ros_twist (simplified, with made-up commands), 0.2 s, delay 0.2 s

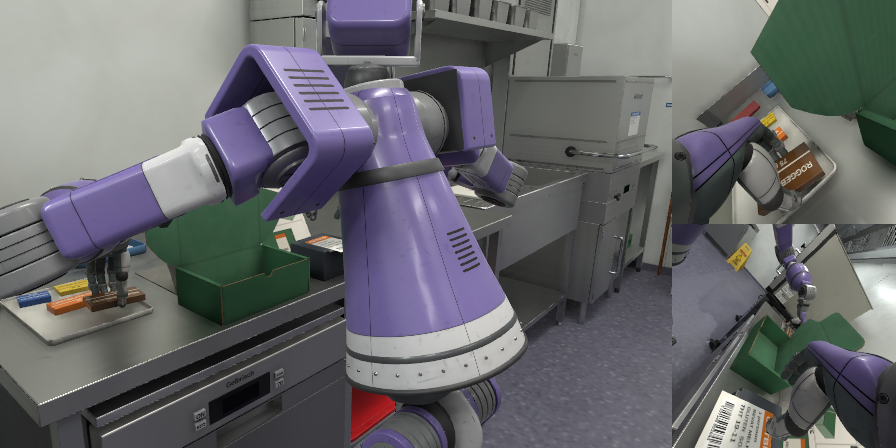R 343 -229 1053, 29 8 -95, 18 97 14, 58, tips 15 11 124, 21 83 125, 4 83 125, -13 84 122. L 472 219 951, 1 1 -100, -99 15 0, 49, tips 15 -14 124, 21 -78 125, 4 -78 125, -12 -78 121. Base. Camera -469 641 1344, 64 -72 -26, -74 -67 1

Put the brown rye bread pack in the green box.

right_twist: {linear: {x: 0.000, y: 0.000, z: 0.000}, angular: {x: 0.00, y: 0.00, z: 0.00}}
right_gripper: {position: 0.058}
right_thumb: {thumb_x: 0.000, thumb_y: 0.000, thumb_z: 0.000}
right_index: {index_x: 0.000, index_y: 0.000, index_z: 0.000}
right_middle: {middle_x: 0.000, middle_y: 0.000, middle_z: 0.000}
right_ring: {ring_x: 0.000, ring_y: 0.000, ring_z: 0.000}
left_twist: {linear: {x: -0.141, y: -0.100, z: 0.087}, angular: {x: 0.02, y: 0.01, z: -0.73}}
left_gripper: {position: 0.034}
left_thumb: {thumb_x: 0.000, thumb_y: 0.000, thumb_z: 0.000}
left_index: {index_x: 0.000, index_y: 0.000, index_z: 0.000}
left_middle: {middle_x: 0.000, middle_y: 0.000, middle_z: 0.000}
left_ring: {ring_x: 0.000, ring_y: 0.000, ring_z: 0.000}
cmd_vel: {linear: {x: 0.000, y: 0.000}, angular: {z: 0.00}}
